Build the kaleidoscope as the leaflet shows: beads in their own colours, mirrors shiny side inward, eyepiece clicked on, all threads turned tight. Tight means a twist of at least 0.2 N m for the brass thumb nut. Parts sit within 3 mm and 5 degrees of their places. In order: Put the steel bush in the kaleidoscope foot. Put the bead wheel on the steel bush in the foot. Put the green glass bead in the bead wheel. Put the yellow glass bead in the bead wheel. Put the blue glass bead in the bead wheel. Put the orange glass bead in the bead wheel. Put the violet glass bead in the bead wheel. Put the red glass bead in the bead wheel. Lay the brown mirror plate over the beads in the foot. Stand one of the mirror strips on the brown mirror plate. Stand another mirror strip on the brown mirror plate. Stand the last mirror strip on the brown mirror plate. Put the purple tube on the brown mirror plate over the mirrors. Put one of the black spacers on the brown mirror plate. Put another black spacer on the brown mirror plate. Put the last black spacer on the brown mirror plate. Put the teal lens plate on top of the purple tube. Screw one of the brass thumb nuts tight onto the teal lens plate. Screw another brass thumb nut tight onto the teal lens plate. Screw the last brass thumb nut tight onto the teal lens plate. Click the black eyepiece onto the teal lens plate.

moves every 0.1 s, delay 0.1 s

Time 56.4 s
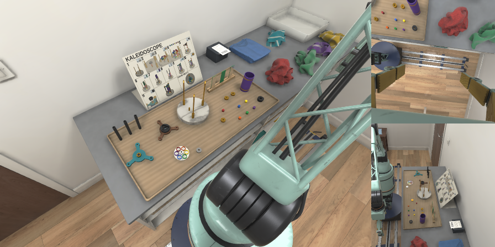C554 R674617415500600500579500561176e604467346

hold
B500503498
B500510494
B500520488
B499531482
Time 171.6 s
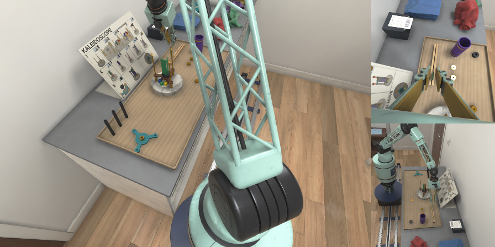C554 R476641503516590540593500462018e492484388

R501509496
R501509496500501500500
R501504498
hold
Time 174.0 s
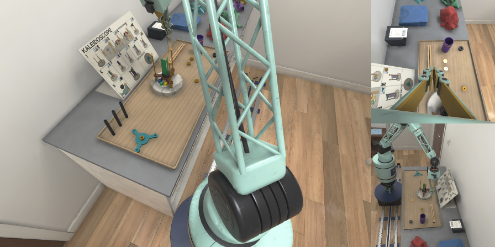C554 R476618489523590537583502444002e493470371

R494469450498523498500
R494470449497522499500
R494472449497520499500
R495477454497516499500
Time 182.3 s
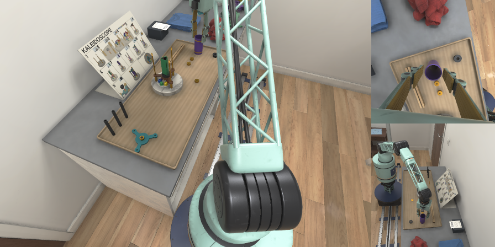C554 R520648527500600500568500426068e525516419

hold
hold
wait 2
R500493500
R500484500
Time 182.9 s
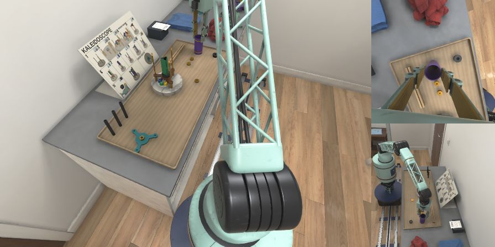C554 R520648527500600500568500426056e525516419

R500468499
R499457497
R494449489500499500500
R488449481500497500500
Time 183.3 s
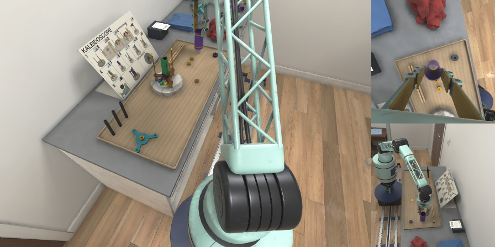C554 R519636526500600501568500426056e525510415

R483454471499496500500
R479458464499496500500
R477464460499496500500
R475468457498496500500
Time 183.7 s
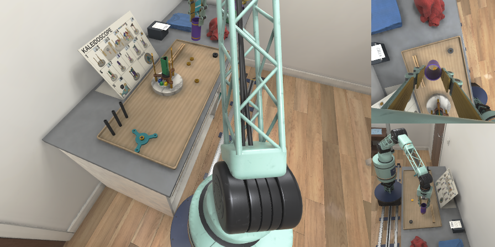C554 R513616515500600502571502430056e522492402

R474472456498495500500
R473475454497495500500
R472477453497495500500
R471480452497495500500
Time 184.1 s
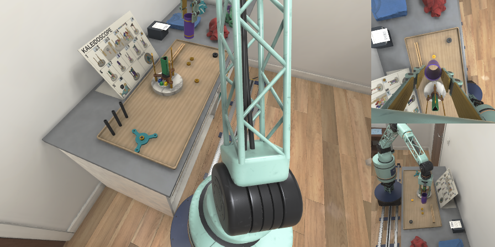C554 R502603496500600503576502435056e517475385

R471482451498495500500
R471484451498496500500
R471488451497496500500
R471491450497496501500
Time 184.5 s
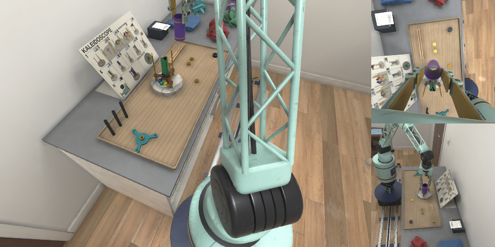C554 R489595475501600503580501440056e512462367

R470496450497496501500
R472502451497497501500
R476513462497498500500
R484519473
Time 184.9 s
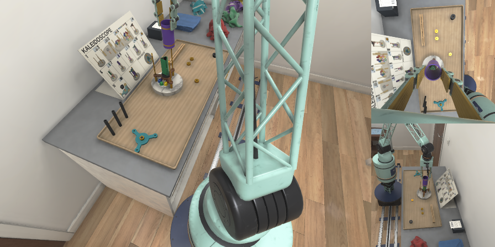C554 R476593454500600502583501445056e508453352

R492520487
R498516495498500501500
R500510500
R500504500
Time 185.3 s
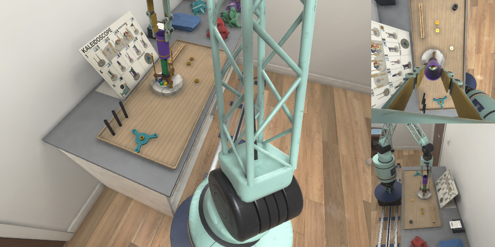C554 R472601446501600501584500446056e506453351

R500501500
hold
hold
hold
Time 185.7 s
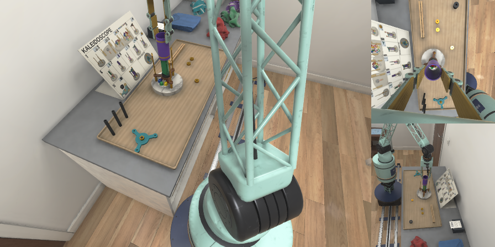C554 R472602446500600500584500446056e506454352

R500502501
R501505501
R501507501
R500508500
R499513500
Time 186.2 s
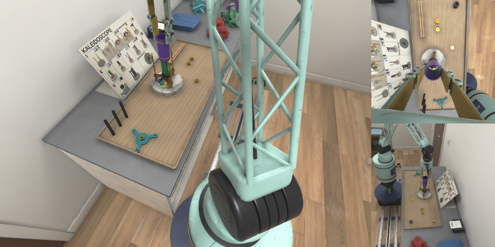C554 R472604446500600500584500446056e505455353

R500519500
R500523500501500501500
R500524500
R500524499
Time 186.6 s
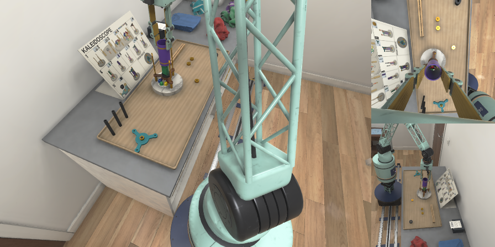C554 R472611446500600500584500446056e504457356

R500525500
R500522500
R500518500
R500511500
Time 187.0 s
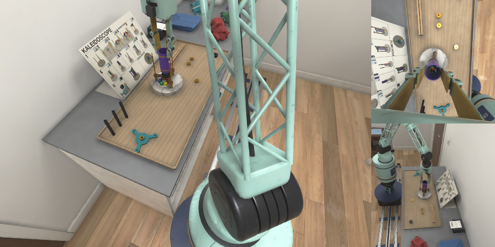C554 R472622446499600500584501446056e503460361

R500505500
hold
hold
R500502500
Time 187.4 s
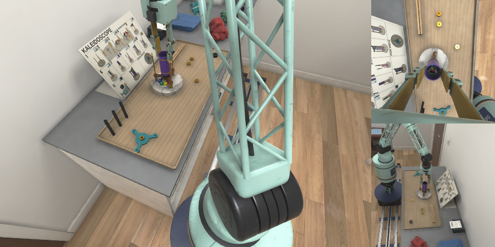C554 R472625446499600501584501446056e502461363

R500505500
R500507500
R500507500
R500506500
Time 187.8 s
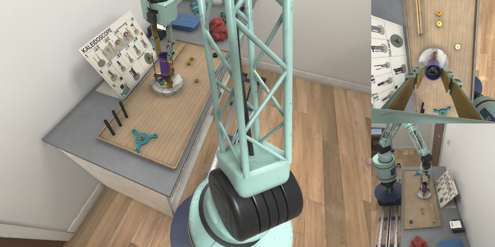C554 R472627446499600501584501446056e502462364

R500506500
R500505500
R500504500
hold
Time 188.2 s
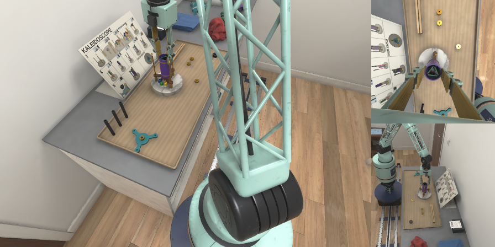C554 R472630446499600501584501446056e501463365

hold
R500501500500500499508
hold
hold
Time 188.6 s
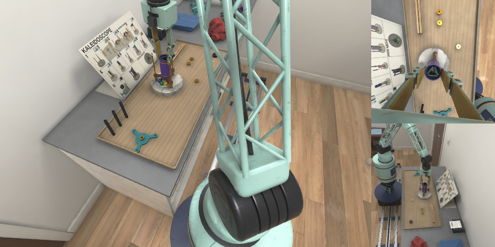C554 R472630446500600501584501446058e501463366

hold
hold
hold
R500492500
R500482500
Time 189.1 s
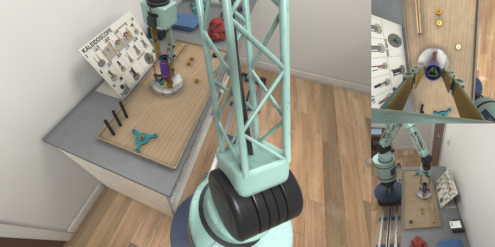C554 R472630446500600501584500446064e501463366

R500470499
R500465500
R500469500
R500479500499500500500
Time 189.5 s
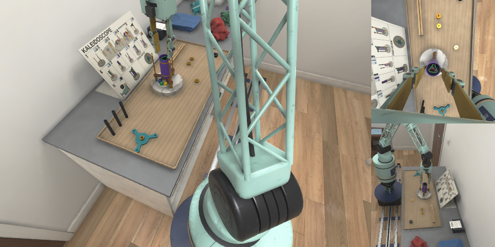C554 R472619446500600501584501446064e503459359

R500490500
R500496501
R500499500
hold
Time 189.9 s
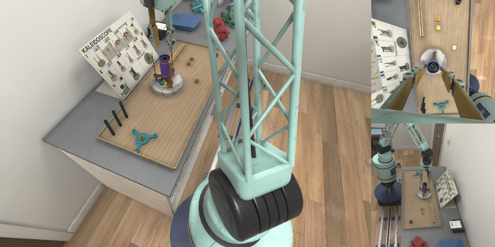C554 R472613446500600501584501446064e504457357

R500500500
hold
B499501500
B495508500
B487521500
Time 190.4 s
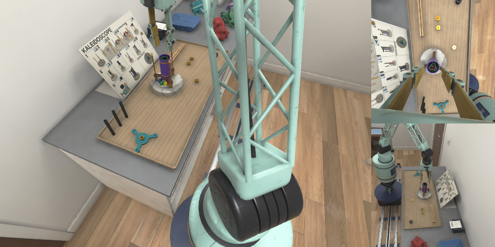C554 R472613446500600500584500446064e504457357

B481533500
B479538500
B481532500
B488519500
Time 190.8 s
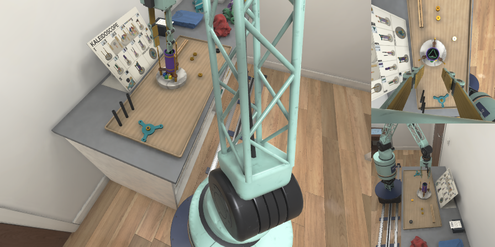C554 R472613446500600500584500446064e505457359

hold
hold
hold
hold
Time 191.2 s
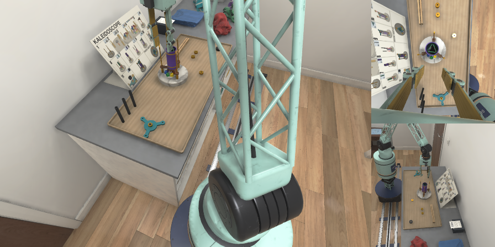C554 R472613446500600501584500446064e504457356

hold
hold
R499495499
R496492495500500500464
R486497485
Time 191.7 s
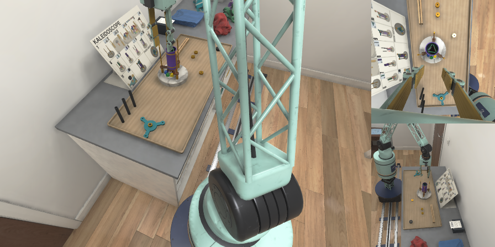C554 R472612446500600500584500446064e504457356

R475506475
R465515466
R460521460
R458525459
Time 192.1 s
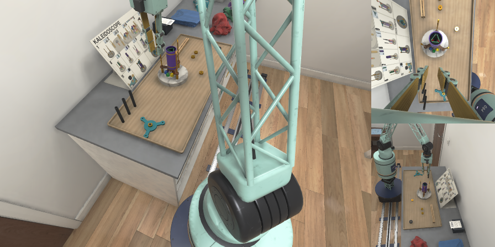C554 R462614436500600501584500446029e499455351

R460526460499499501500
R461527460
R461529461
R465529465
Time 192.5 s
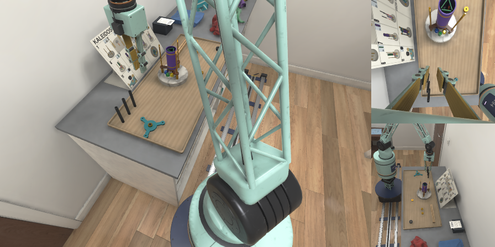C554 R444625419501600501584500446028e488456347

R472527472
R483523482
R492517492
R498510498
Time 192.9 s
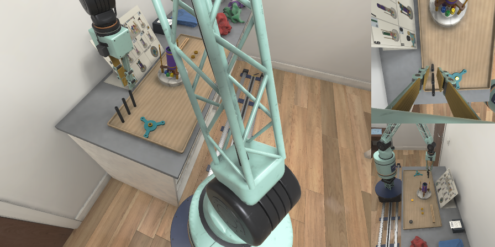C554 R432637406502600501584499446028e477460347

R499505500
hold
hold
hold
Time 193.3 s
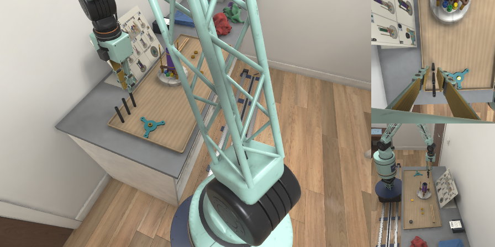C554 R432640406500600500584500446028e476461349

hold
hold
R501507500
R501514500
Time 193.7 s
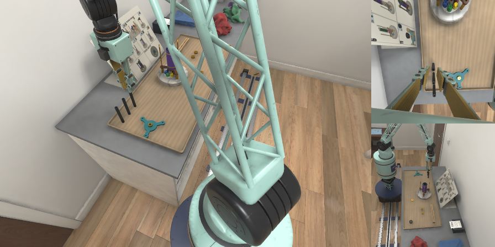C554 R432640406500600500584500446028e476461349

R500517501
R500515500
R500510500
R499505500
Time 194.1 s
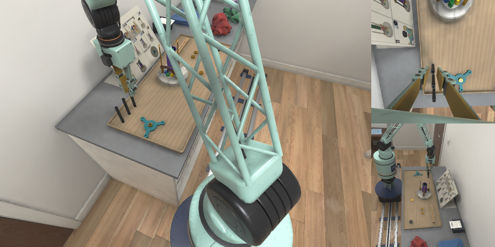C554 R432647406500600500584500446028e474464352

hold
R500500500500499500480
hold
R500500500500500500500
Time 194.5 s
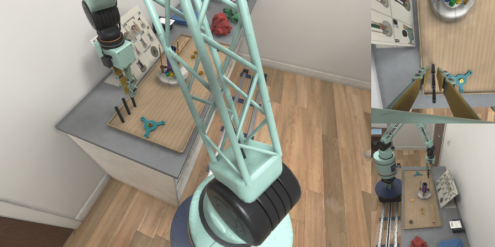C554 R432647406500600500585500447028e473465353

hold
hold
hold
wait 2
R500492500500500500504
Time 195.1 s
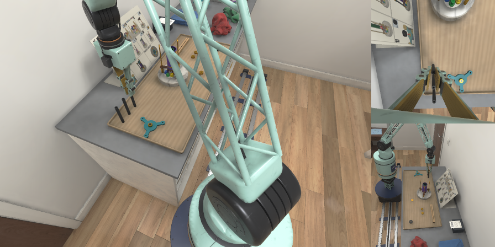C554 R432647406500600500585500447013e473465353

R500483500
R500469500
R500461501
R502462502
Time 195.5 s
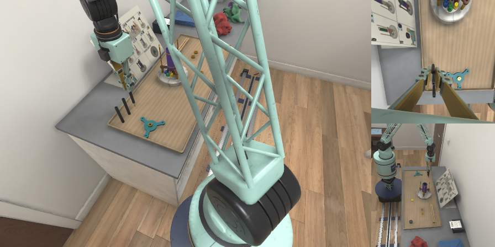C554 R432638406500600501585501447013e476461349

R505471505
R513474516
R521472528
R528472536
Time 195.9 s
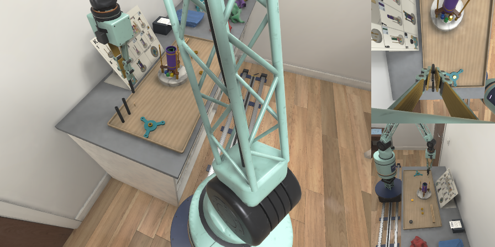C554 R436624411500600500585501447013e484455343

R532473541
R534473543
R534474544501501499500
R535476545
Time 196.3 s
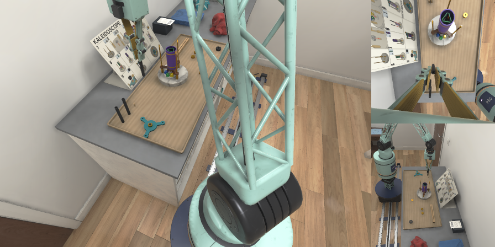C554 R449611428498600499585501447013e494454346

R535477545
R535478545
R535478545
R535480546
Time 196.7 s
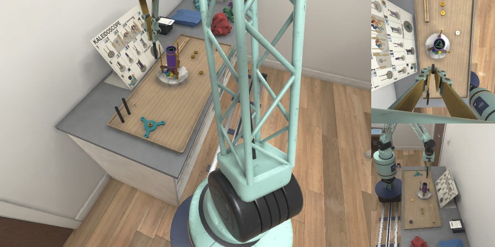C554 R464601447498600499584501446013e502455353

R536481546
R536483546
R535486544
R529493538
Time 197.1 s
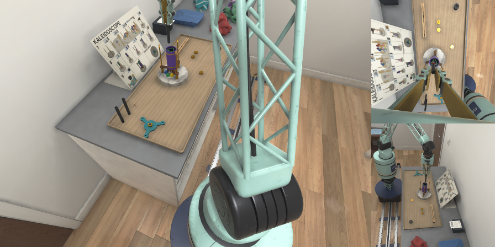C554 R480592467499600499584501446013e508459362

R522501528
R512508516
R504512506
R500510501
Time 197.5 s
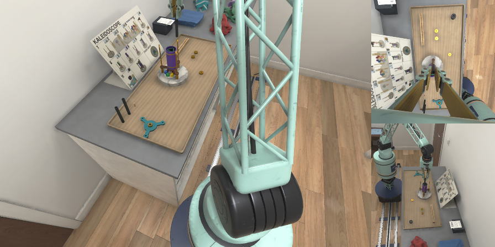C554 R488593477499600499584500446013e512464370

R500505500
R500501500
hold
hold
hold
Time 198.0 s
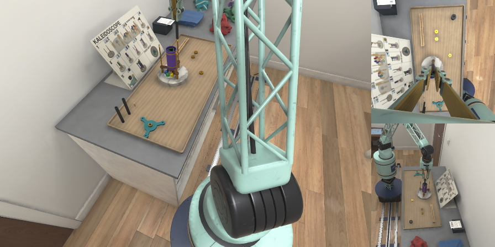C554 R487595477500600500584500446013e512464370

R500503500
R500505501
R500506501
R501506500
hold
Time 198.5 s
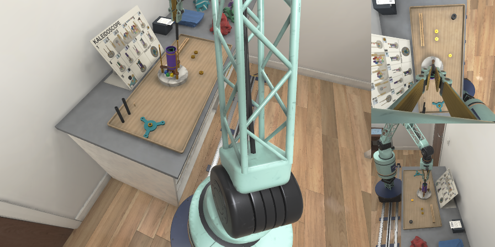C554 R487596477500600500584500446013e511465371

R500503500
hold
hold
hold
